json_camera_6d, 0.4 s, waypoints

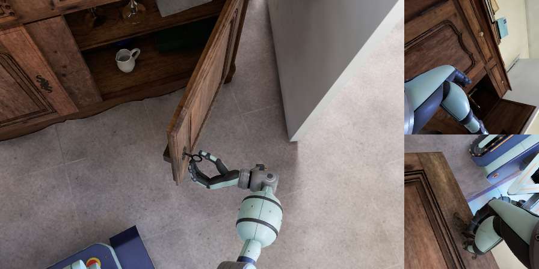R -12 74 1262, -71 -70 -2, -68 68 26, 23, tips 15 28 125, 21 66 125, 3 67 125, -12 66 122. L -611 262 1171, 93 -37 1, 37 92 11, 96, tips 15 12 123, 21 -106 124, 4 -106 125, -13 -107 122. Camera 1629, 4 -32 -95
{"right": {"position": [-0.012, 0.074, 1.262], "rotation": [0.170, -0.198, 0.965, -0.681, 0.685, 0.260], "gripper": 0.023, "thumb": [0.015, 0.028, 0.125], "index": [0.021, 0.066, 0.125], "middle": [0.003, 0.067, 0.125], "ring": [-0.012, 0.066, 0.122]}, "left": {"position": [-0.611, 0.262, 1.171], "rotation": [0.051, 0.100, -0.994, 0.367, 0.924, 0.112], "gripper": 0.096, "thumb": [0.015, 0.012, 0.123], "index": [0.021, -0.106, 0.124], "middle": [0.004, -0.106, 0.125], "ring": [-0.013, -0.107, 0.122]}}

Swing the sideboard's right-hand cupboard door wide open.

{"right": {"position": [0.007, 0.088, 1.252], "rotation": [0.175, -0.176, 0.969, -0.706, 0.663, 0.248], "gripper": 0.040, "thumb": [0.015, 0.018, 0.125], "index": [0.021, 0.077, 0.125], "middle": [0.004, 0.075, 0.125], "ring": [-0.013, 0.076, 0.122]}, "left": {"position": [-0.611, 0.262, 1.171], "rotation": [0.051, 0.101, -0.994, 0.367, 0.924, 0.113], "gripper": 0.096, "thumb": [0.015, 0.012, 0.123], "index": [0.021, -0.106, 0.124], "middle": [0.004, -0.106, 0.125], "ring": [-0.013, -0.107, 0.122]}}
